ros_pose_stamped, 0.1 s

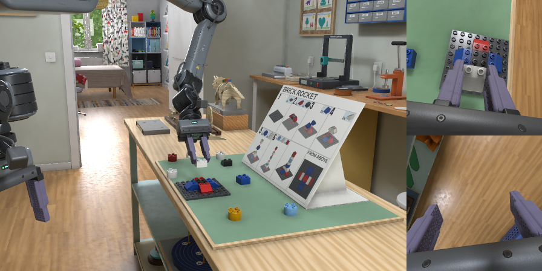R 532 -311 933, 7 10 -99, 22 -97 -8, 94. L 356 280 890, 64 -32 -70, -45 -90 0, 30. Base. Camera 1183 -525 1235, -69 68 -23, 70 71 0
right_pose: {position: {x: 0.5321, y: -0.3110, z: 0.9329}, orientation: {x: -0.992, y: -0.110, z: -0.042, w: 0.047}}
right_gripper: {position: 0.0940}
left_pose: {position: {x: 0.3563, y: 0.2800, z: 0.8902}, orientation: {x: 0.897, y: -0.211, z: 0.377, w: 0.090}}
left_gripper: {position: 0.0303}
base: {forward: 0.0000, left: 0.0000, turn_left: 0.000}

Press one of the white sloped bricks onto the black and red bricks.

right_pose: {position: {x: 0.5317, y: -0.3110, z: 0.9328}, orientation: {x: -0.992, y: -0.110, z: -0.041, w: 0.047}}
left_pose: {position: {x: 0.3770, y: 0.2583, z: 0.8802}, orientation: {x: 0.897, y: -0.213, z: 0.378, w: 0.091}}
left_gripper: {position: 0.0000}
base: {forward: -0.0001, left: 0.0003, turn_left: 0.000}
